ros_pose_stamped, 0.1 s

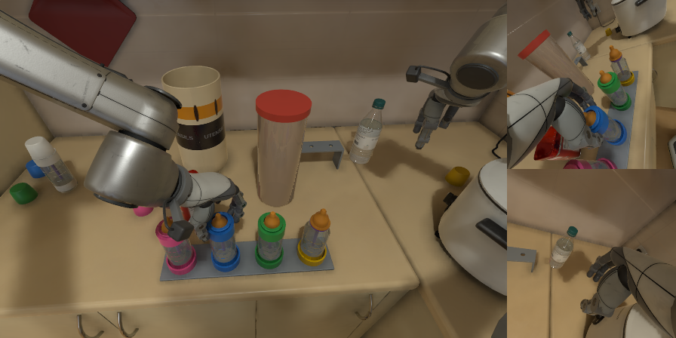R 507 -501 223, 0 0 -100, 71 -71 0, 46, tips 13 19 134, 26 82 135, 7 82 135, -11 44 71. L 429 -23 139, 0 0 -100, -56 83 0, 52, tips 13 -15 134, 26 -82 135, 7 -83 135, -11 -47 60. Base. Head -13 42. Camera 136 -22 545, 72 -17 -67, -22 -97 0
right_pose: {position: {x: 0.5069, y: -0.5011, z: 0.2228}, orientation: {x: -0.924, y: -0.381, z: -0.003, w: 0.001}}
right_gripper: {position: 0.0463}
right_thumb: {thumb_x: 0.0135, thumb_y: 0.0193, thumb_z: 0.1338}
right_index: {index_x: 0.0258, index_y: 0.0820, index_z: 0.1352}
right_middle: {middle_x: 0.0066, middle_y: 0.0816, middle_z: 0.1353}
right_ring: {ring_x: -0.0108, ring_y: 0.0438, ring_z: 0.0714}
left_pose: {position: {x: 0.4291, y: -0.0231, z: 0.1385}, orientation: {x: 0.294, y: -0.956, z: 0.001, w: 0.002}}
left_gripper: {position: 0.0517}
left_thumb: {thumb_x: 0.0127, thumb_y: -0.0146, thumb_z: 0.1337}
left_index: {index_x: 0.0260, index_y: -0.0818, index_z: 0.1349}
left_middle: {middle_x: 0.0065, middle_y: -0.0832, middle_z: 0.1351}
left_ring: {ring_x: -0.0114, ring_y: -0.0469, ring_z: 0.0604}
base: {forward: 0.0000, left: 0.0000, turn_left: 0.000}
head: {pan: -0.227, tilt: 0.734}

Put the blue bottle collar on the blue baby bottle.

right_pose: {position: {x: 0.5063, y: -0.5008, z: 0.2231}, orientation: {x: -0.924, y: -0.381, z: -0.003, w: 0.000}}
right_gripper: {position: 0.0459}
right_thumb: {thumb_x: 0.0137, thumb_y: 0.0192, thumb_z: 0.1338}
right_middle: {middle_x: 0.0066, middle_y: 0.0815, middle_z: 0.1346}
left_pose: {position: {x: 0.4287, y: -0.0227, z: 0.1389}, orientation: {x: 0.343, y: -0.939, z: 0.000, w: 0.002}}
left_gripper: {position: 0.0516}
left_thumb: {thumb_x: 0.0127, thumb_y: -0.0146, thumb_z: 0.1327}
left_index: {index_x: 0.0259, index_y: -0.0823, index_z: 0.1349}
left_middle: {middle_x: 0.0066, middle_y: -0.0842, middle_z: 0.1351}
left_ring: {ring_x: -0.0116, ring_y: -0.0461, ring_z: 0.0603}
head: {pan: -0.225, tilt: 0.734}
